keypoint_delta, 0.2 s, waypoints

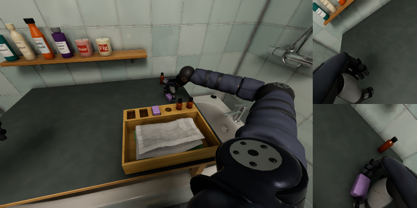R 85 439 600, -1 100 2, -39 -2 92, 63, tips 15 8 124, 24 86 125, 6 86 126, -10 40 66, -21 39 59. L -411 270 163, 0 100 -1, 43 -1 -90, 26, tips 14 -26 124, 21 -68 125, 4 -68 125, -13 -68 122, -28 -70 109. Base. Head -39 40. Camera 462, 0 64 76, 100 0 0

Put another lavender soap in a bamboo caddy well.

R500500500499501505502501496t500501500i500498500m500499500r500500500l500500500 L500500500502500496498500504t500500500i500501500m500501500r500501500l500501500 B500500500
